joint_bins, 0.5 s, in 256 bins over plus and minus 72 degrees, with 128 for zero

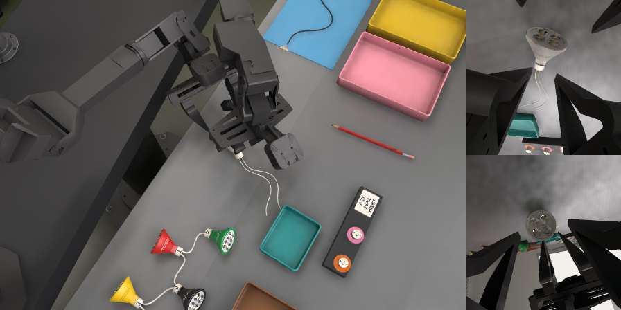R joints 74 65 34 -44 98 111, 344 13 48, 59 -43 -68, 60 80 2, 66. L joints 52 58 35 8 83 18, 405 -22 47, -6 -14 -99, 55 82 -15, 32. Camera 519 -287 729, -18 33 -93, 92 39 -4

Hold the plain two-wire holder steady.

124 127 141 123 119 139 255 128 138 120 133 128 127 124
